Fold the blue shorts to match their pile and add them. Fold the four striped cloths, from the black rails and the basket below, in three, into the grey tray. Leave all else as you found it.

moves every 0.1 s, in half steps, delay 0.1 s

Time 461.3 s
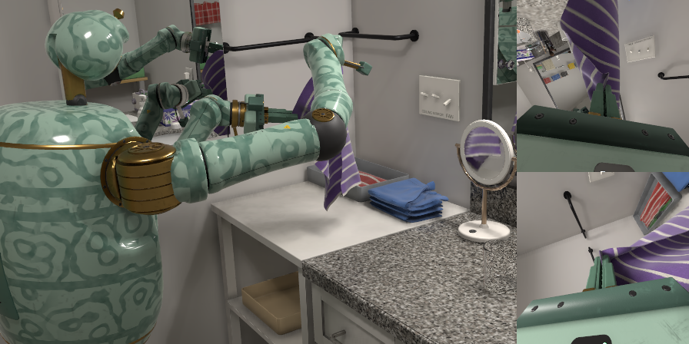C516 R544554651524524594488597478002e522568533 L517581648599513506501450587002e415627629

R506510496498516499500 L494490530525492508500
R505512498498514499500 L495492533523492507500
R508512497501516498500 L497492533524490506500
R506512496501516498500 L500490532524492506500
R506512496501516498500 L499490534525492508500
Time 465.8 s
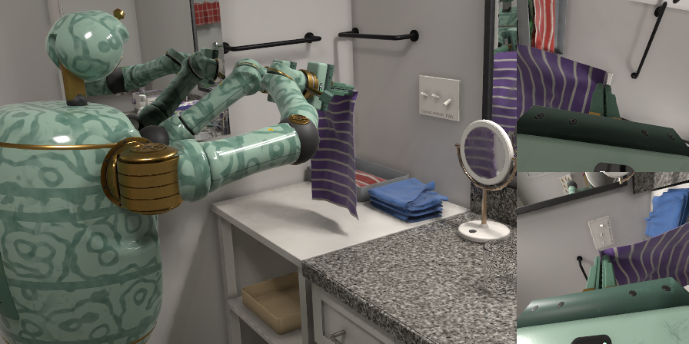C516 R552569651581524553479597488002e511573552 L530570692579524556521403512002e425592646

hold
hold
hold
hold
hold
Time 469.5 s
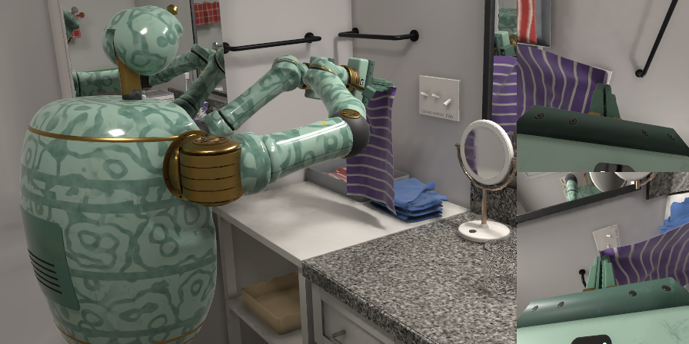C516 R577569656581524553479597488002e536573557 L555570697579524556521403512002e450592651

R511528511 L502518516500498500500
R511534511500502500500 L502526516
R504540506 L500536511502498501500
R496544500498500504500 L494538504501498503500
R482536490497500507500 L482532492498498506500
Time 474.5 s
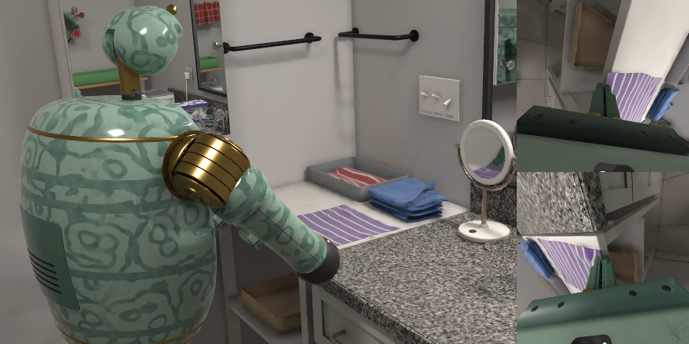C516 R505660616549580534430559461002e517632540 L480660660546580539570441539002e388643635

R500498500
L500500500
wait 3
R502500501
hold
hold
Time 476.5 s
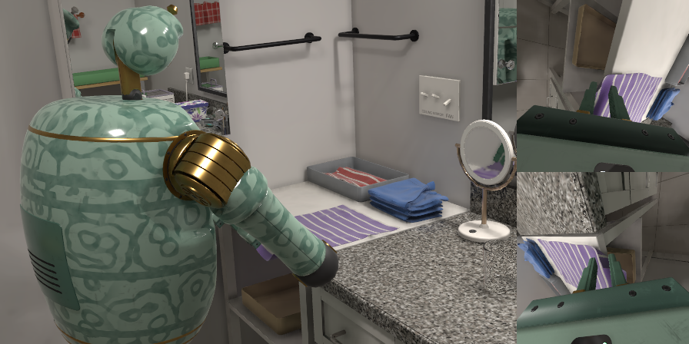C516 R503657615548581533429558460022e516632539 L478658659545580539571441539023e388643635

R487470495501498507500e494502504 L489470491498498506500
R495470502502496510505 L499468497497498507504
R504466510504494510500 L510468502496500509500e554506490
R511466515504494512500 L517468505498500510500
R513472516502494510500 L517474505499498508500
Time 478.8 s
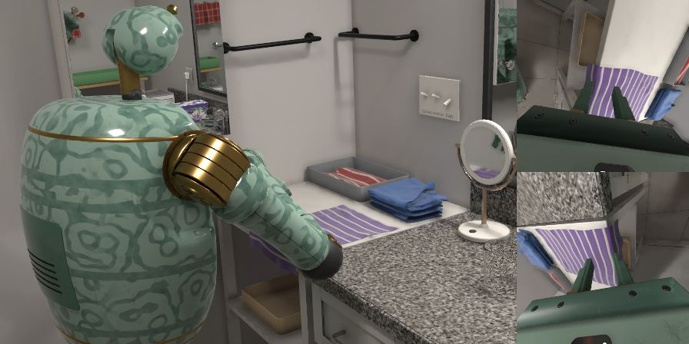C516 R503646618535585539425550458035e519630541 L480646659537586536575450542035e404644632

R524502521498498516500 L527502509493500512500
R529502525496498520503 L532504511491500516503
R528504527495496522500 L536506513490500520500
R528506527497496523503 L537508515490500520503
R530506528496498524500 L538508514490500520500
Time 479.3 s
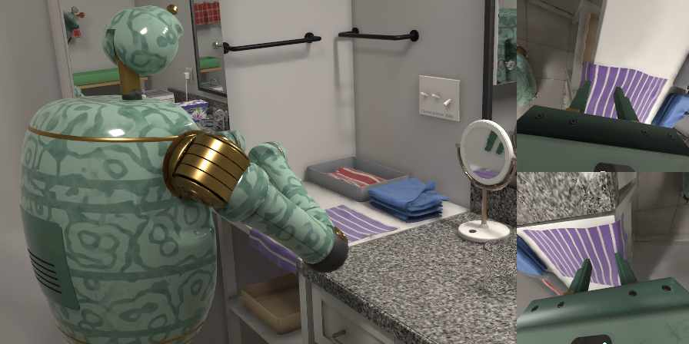C516 R510647624520591536419536455042e522626542 L488647662525592530581463545042e418641632

R529508525494498524500 L536510513490500520500
R527512524494498524500 L537514515489500521500
R526518522494498524504 L538518514489500521504
R523526518493498523500 L534522512489500521500
R517532516493500523500 L528528510487500521500
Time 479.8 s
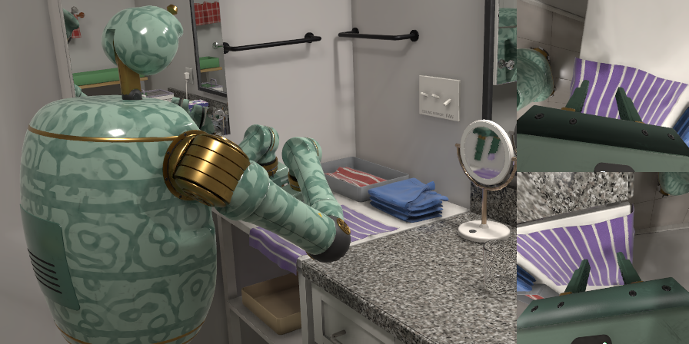C516 R517650631498595531414514452049e523622546 L498651666505598519586486548049e435632633

R510534508496500516500 L515530506492500514500
R504534502499500508500 L504530502497500507500
R498530499498500504500 L500528500
R498524499 L500522500
hold
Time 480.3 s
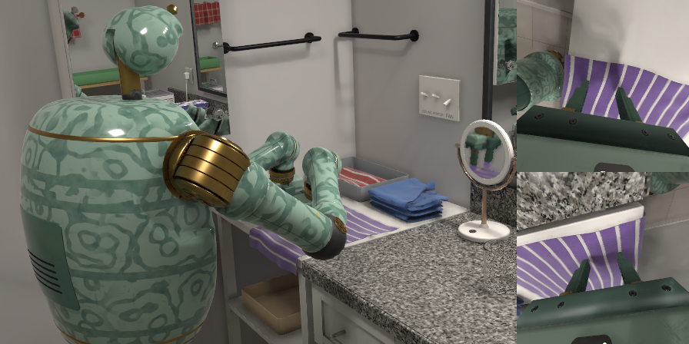C516 R520660633485595527413500451049e521623548 L502659667493599512587500549049e440625637

L498502499
L498500499
R498500499
hold
hold
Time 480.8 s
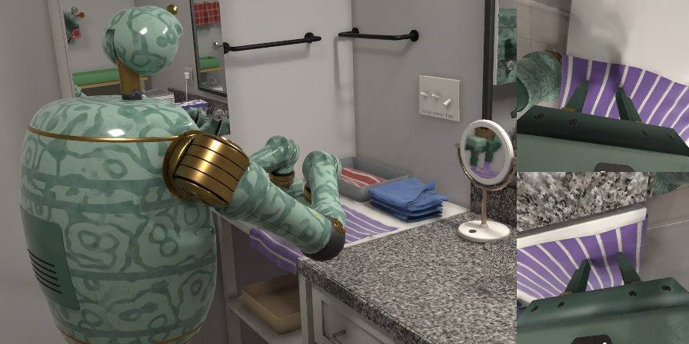C516 R520661633485595527413500451049e521623548 L502661668493599513587500549049e440626637

R500502500 L498502499
R500506500 L498504499
hold
L500502500
hold
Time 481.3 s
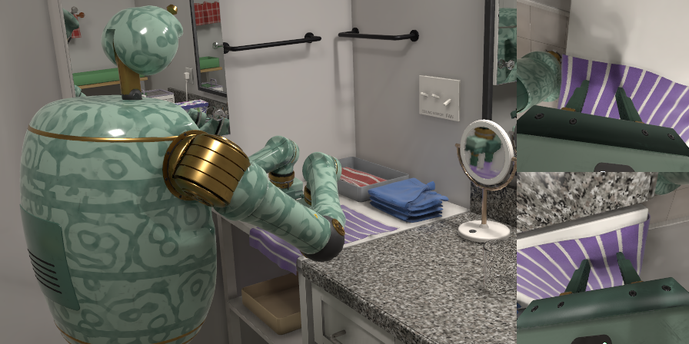C516 R520662633485595527413500451049e520623548 L502661668493599513587500549049e439626637

hold
R500502500
R500504500
hold
hold
R500504500500500500496 L500502500500500500496
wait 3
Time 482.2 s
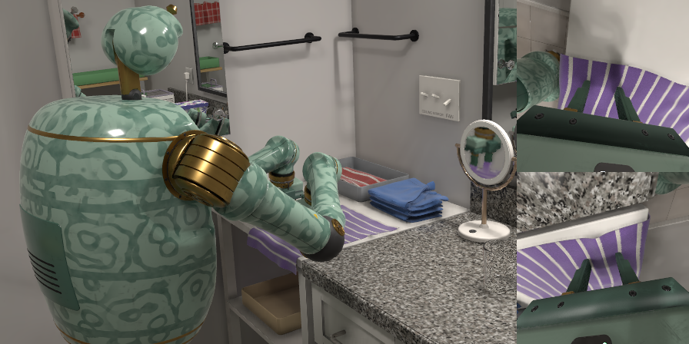C516 R520662633485595527413500451045e520623548 L502661668493599513587500549045e439625638

hold
hold
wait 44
R501504498500500500495 L499502497500500500495
hold
hold
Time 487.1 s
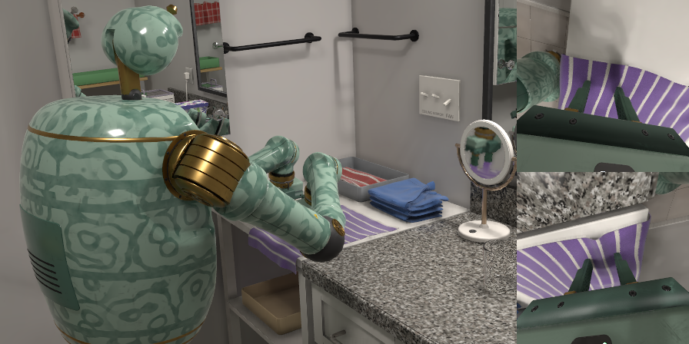C516 R520662633485595527413500451040e521623548 L502661668493599513587500549044e439626637

L500502500
hold
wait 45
R500504500500500500495 L500502500500500500495
hold
hold
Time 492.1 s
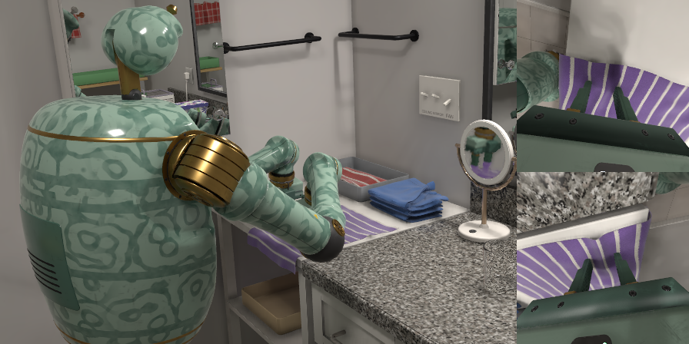C516 R520662633485595527413500451037e521624548 L502661668493599513587500549035e439626637

L500502500500500500497
L500502500500500500490
hold
L498502499500500500509
hold
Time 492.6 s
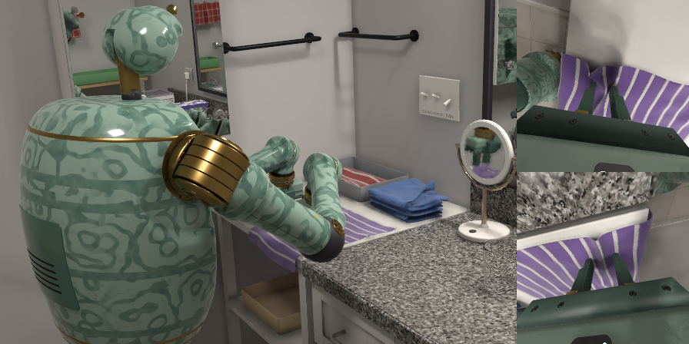C516 R520662633485595527413500451035e520624548 L502661668493599513587500549026e439625637

hold
hold
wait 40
R498504499498500499495 L500502500500500500496
hold
hold
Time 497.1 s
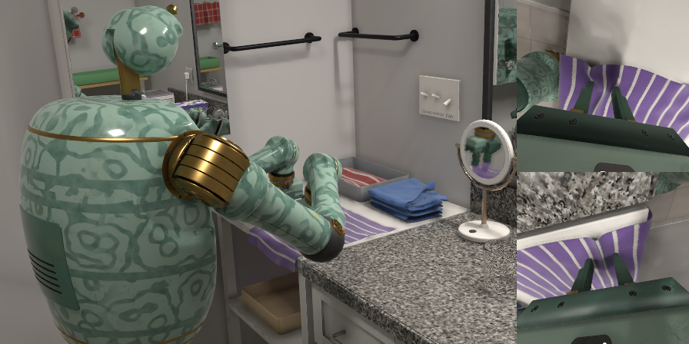C516 R520662633485595527413500451030e520623548 L502661668493599513587500549031e439626637

L500502500500500500497
hold
hold
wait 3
L498502499500500500503
hold
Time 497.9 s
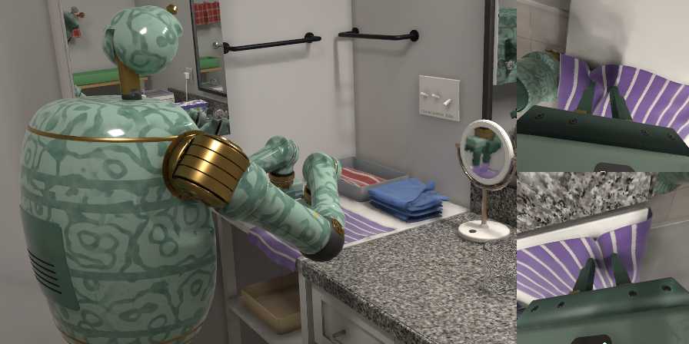C516 R520662633485595527413500451030e520623548 L502661668493599512587500549028e439626637

L500502500500500500497
hold
hold
hold
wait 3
L498502499500500500503
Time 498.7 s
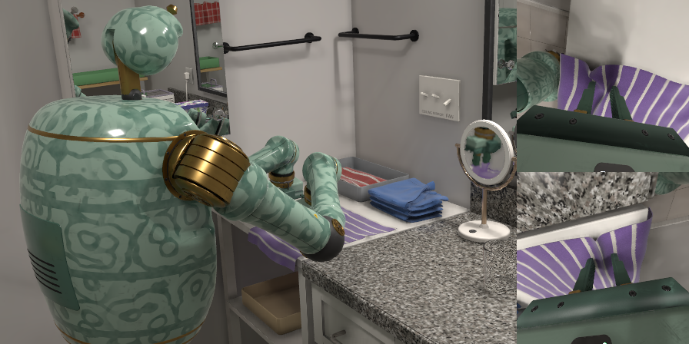C516 R520662633485595527413500451030e520623548 L502661668493599512587500549028e439626638

hold
L500502500500500500497
hold
hold
hold
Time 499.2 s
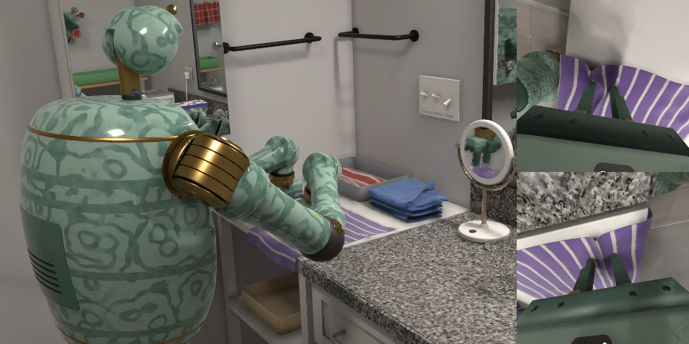C516 R520662633485595527413500451030e520623548 L502661668493599512587500549028e439626638

hold
hold
L498502499500500500503
hold
hold
L500502500500500500497
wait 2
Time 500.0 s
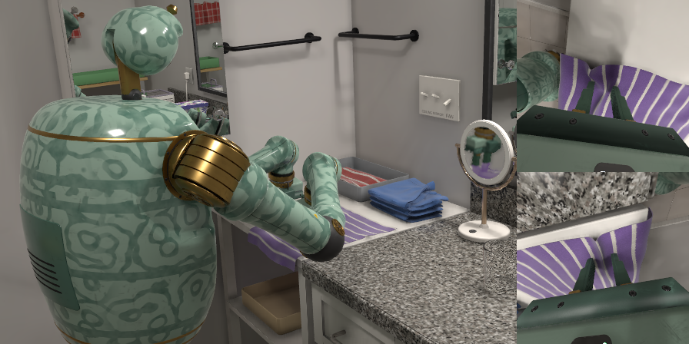C516 R520662633485595527413500451030e520623548 L502661668494599512587499549028e439626637

hold
hold
hold
L499502497500500500503
hold
L500502500
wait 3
L500502500500500500497
hold
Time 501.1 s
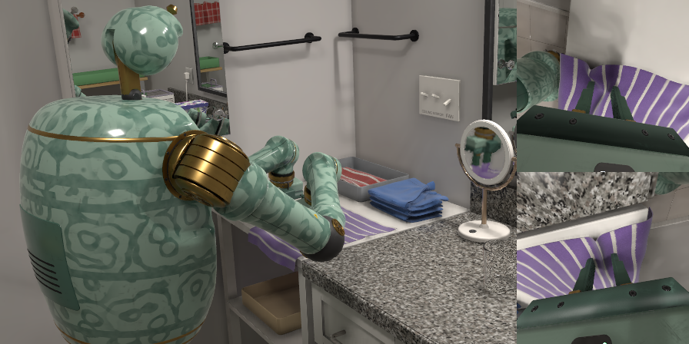C516 R520662633485595527413500451030e520623548 L502661668494599512587500549031e439626637

hold
hold
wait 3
L498502499500500500503
hold
R501504498500500500495 L500502500500500500494
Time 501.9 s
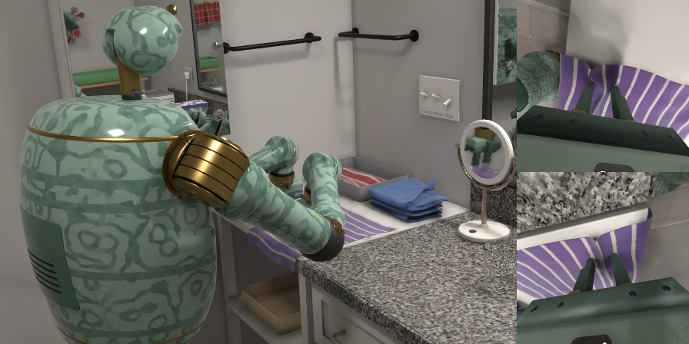C516 R520662633485595527413500451030e520623548 L502661668494599512587500549031e439626637

hold
hold
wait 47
R500504500500500500495 L498502499500500500495
hold
hold
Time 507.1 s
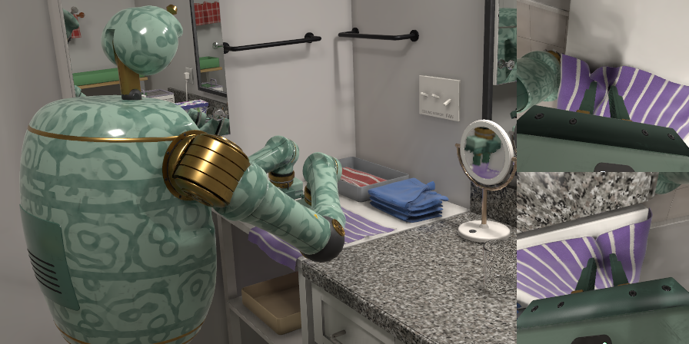C516 R520662633485595527413500451020e520623548 L502661668494599512587499549020e439626637

R501504498498500499497
hold
hold
R498504499500500500497 L501502498500500500495
hold
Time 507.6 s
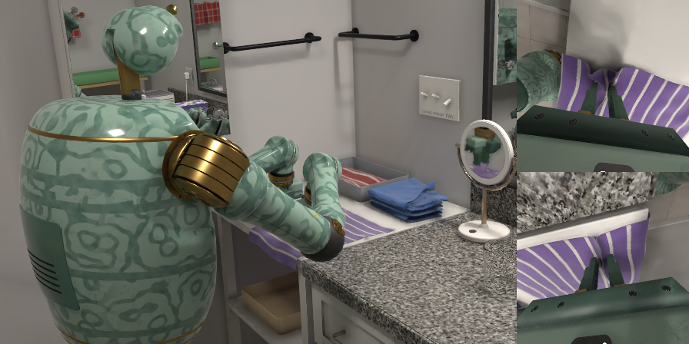C516 R520662633485595527413500451018e521623548 L502661668494599512587499549020e439626637

hold
hold
R500504500500500500495 L498502499500500500495
hold
hold
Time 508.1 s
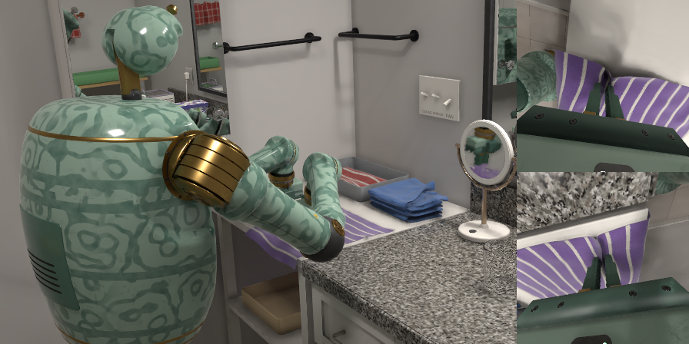C516 R520662633485595527413500451010e520623548 L502661668494599512587499549011e439626637

R501504498500500500497 L500502500499500502497
hold
hold
R500504500498500499495
hold
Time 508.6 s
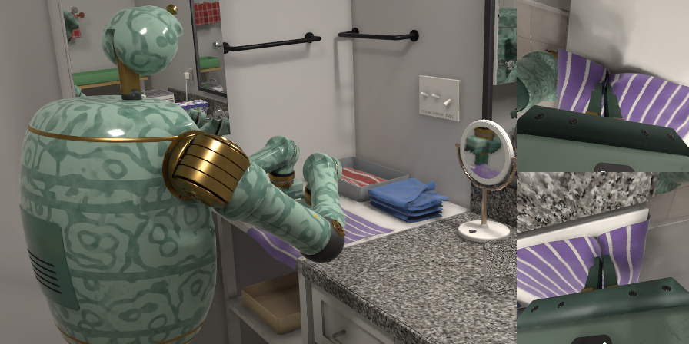C516 R520662633485595527413500451005e521624548 L502661668493599512587500549006e440625637

L500502500500500500495
hold
hold
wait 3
R502492501502500496500 L498494499503500497500
R504480502506498492500 L496482498506498492500
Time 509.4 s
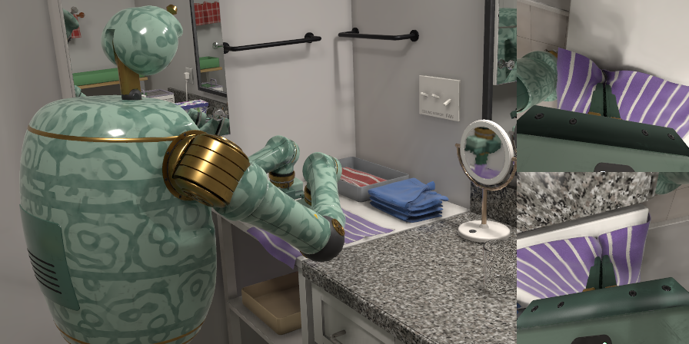C516 R520662633485595527413500451002e520623548 L502661668493599512587500549002e440625637

R506464502508498486500 L496468498507496488500
R505454504509496484500 L498460499511496485500
R508450506510496480500 L500456500514496482500
R512450507513498479500 L504452502515496480500
R512450507514498478500 L506452502515498480500
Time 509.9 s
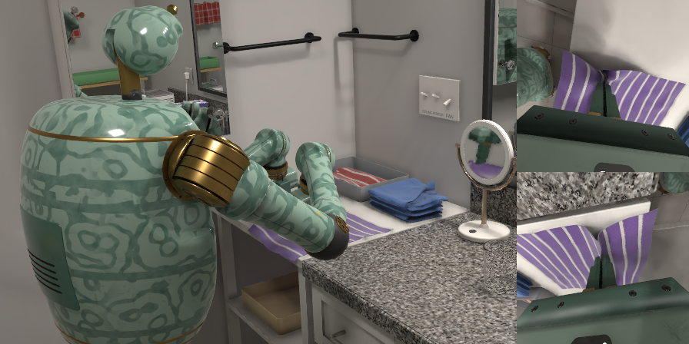C516 R522653634497594534415515449002e523622547 L502653667505598521585484551002e436629636

R512450507514498476500e504500495 L509452504517498479500
R513450505516500476500 L512452507518498477500
R514452508516500476500 L514454508516498476500
R516454509515500474500 L516452509516498476500
R514454508515500474500 L518452510519498475500
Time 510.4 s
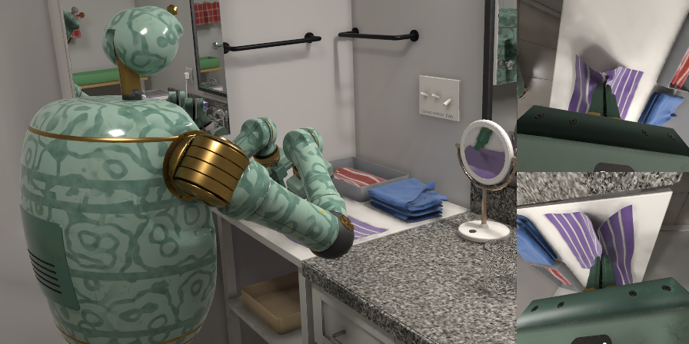C516 R526639636516587547422540452002e525621545 L505640669524590536578460548002e432631639

R514452508517500475500 L518452510519498475500
R517452507516500476500 L518452508516500476500
R518452508516500476500 L520450508518500477500
R518452510516500476500 L520452510518498477500
R520450510514500476500 L521452511516498476500
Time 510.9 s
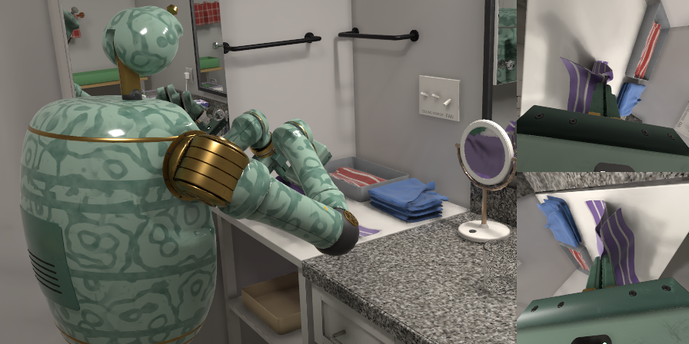C516 R530626639535573559434564460002e527619544 L510626672542575551566436540002e429629644

R521450511514498478500 L521450511516498478500
R521452511513498479500 L521450513515498480500
R523452512513500479500 L523452512512498481500
R525450513515500480500 L527452513512496481500
R529452514514498482500 L529452514515496480500
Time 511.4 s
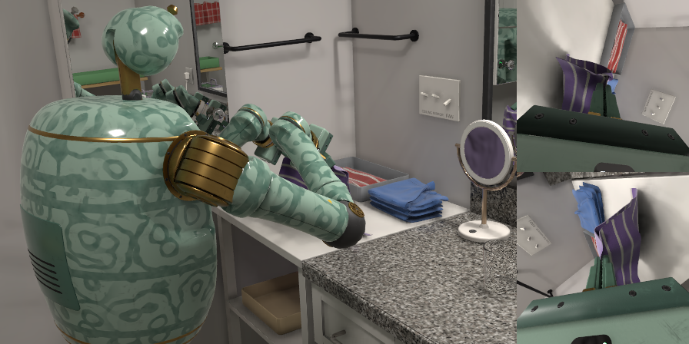C516 R536613642548556568450580469002e531615544 L516613675554558561551420531002e429625648

R531450515512498481500 L531450515515498480500
R530450517513500479500 L532450516513498479500
R532450518513500479500 L532450518513498479500
R534452516513500479500 L534452518514498482500
R532452516512498481500 L534454516513498484500
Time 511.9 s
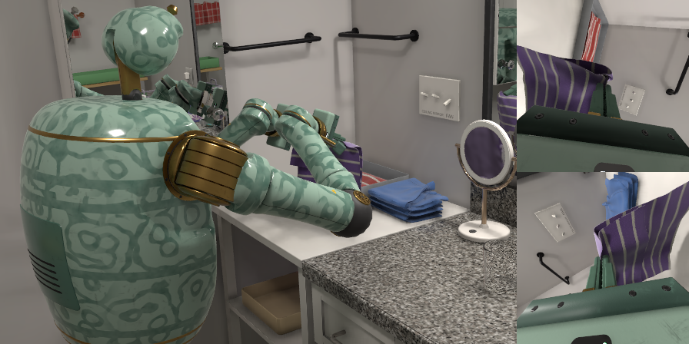C516 R545600647556538574465591479002e534609544 L525600680561539569534409522002e432619651

R529456514511498483500 L531458515511498483500
R523466512510500487500 L523466512510498487500
R518474510508500490500 L518474510506498490500
R509486504 L509486504505500493500
hold
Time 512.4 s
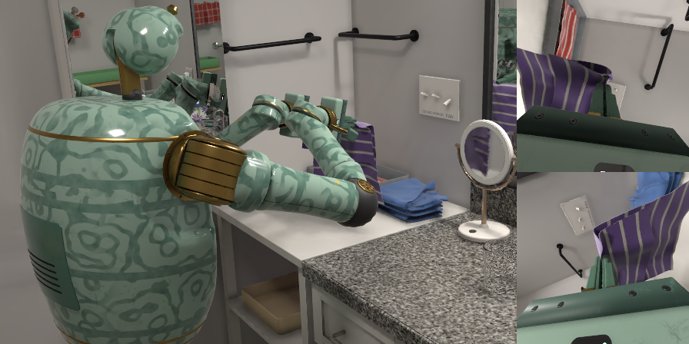C516 R553590651560523577479597487002e537604545 L533590684563524574522403513002e436613653

R499498497501500498500 L498498499500500500500
L498500499
R498500499
hold
hold
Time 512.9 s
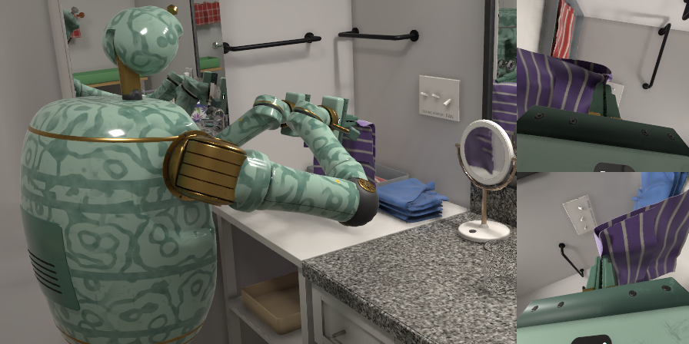C516 R553589651560522577480597488002e537604544 L533589684563523574521403512002e436613653

hold
hold
hold
hold
hold
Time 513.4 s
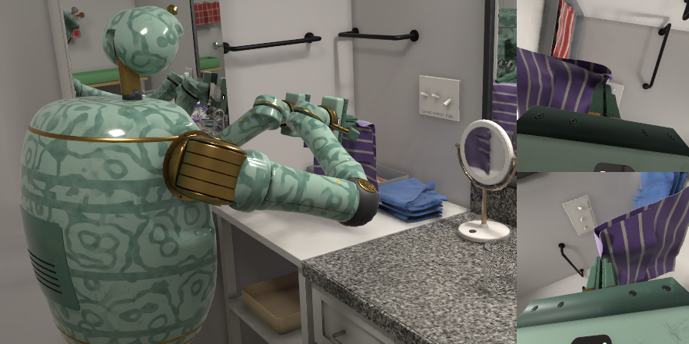C516 R553589651560522577480597488002e537604544 L533589684563523574521403512002e436613653

hold
hold
hold
Le504512486
Le512528466
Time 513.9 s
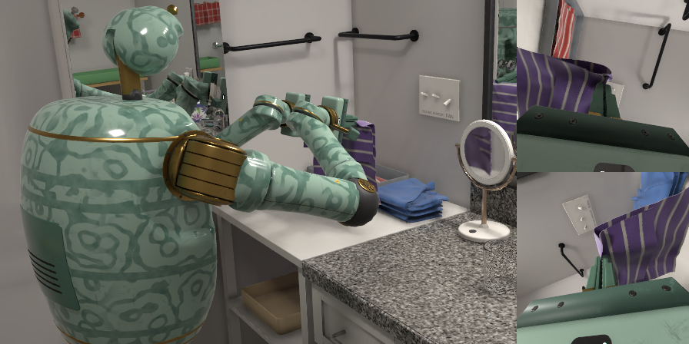C516 R553589651560522577480597488002e537604544 L533589684563523574521403512002e436613653

L498498499e517536455
Le519534449
L497498501501498498500e514524460
Le506512481
hold
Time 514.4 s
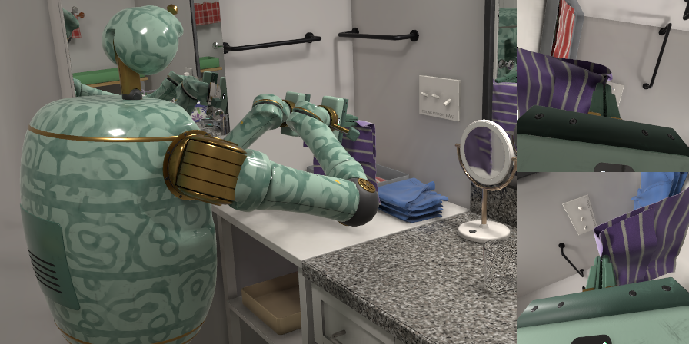C516 R553589651560522577480597488002e537604544 L533589684564523573521403512002e440620642

hold
hold
hold
hold
R498496499e506502502 Le506506502
Re508506506 L498496499e512512503
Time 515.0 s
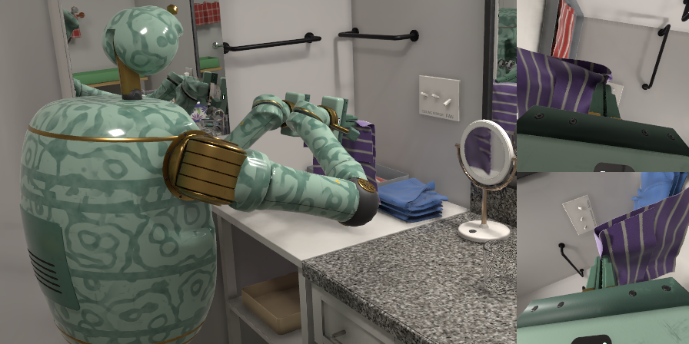C516 R553589651560522577480597488002e537604544 L533589684563523574521403512002e441621642

Re508512508 Le514516504
Re507516509 Le516516504
R499496497e508520512 Le520520504
Re509524515 Le523524503
Re510524517 L500496500e526524504
